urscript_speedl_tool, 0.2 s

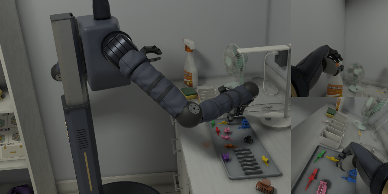R 313 734 1382, -25 97 3, 11 0 99, 0, tips 15 35 124, 16 54 125, 7 44 71, -10 40 63, -21 40 57. L 28 521 1758, 98 13 -16, -20 86 -48, 15, tips 15 -32 124, 21 -62 125, 4 -62 125, -13 -62 121, -28 -64 109. Base. Camera 753, -3 39 92, 100 8 0

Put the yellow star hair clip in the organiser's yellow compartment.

speedl(in_tool([0.002, -0.001, -0.009, 0.00, 0.00, 0.00]), a=5) # right
rq_move(255) # right
set_thumb([0.000, 0.005, 0.001]) # right
set_index([0.000, -0.006, 0.000]) # right
set_middle([0.000, 0.000, -0.013]) # right
set_ring([0.000, 0.000, -0.013]) # right
set_little([-0.001, -0.002, -0.008]) # right
speedl(in_tool([0.000, 0.000, 0.000, 0.00, 0.00, 0.00]), a=5) # left
rq_move(216) # left
set_thumb([0.000, 0.000, 0.000]) # left
set_index([0.000, 0.000, 0.000]) # left
set_middle([0.000, 0.000, 0.000]) # left
set_ring([0.000, 0.000, 0.000]) # left
set_little([0.000, 0.000, 0.000]) # left
set_base([0.000, 0.000, 0.00])
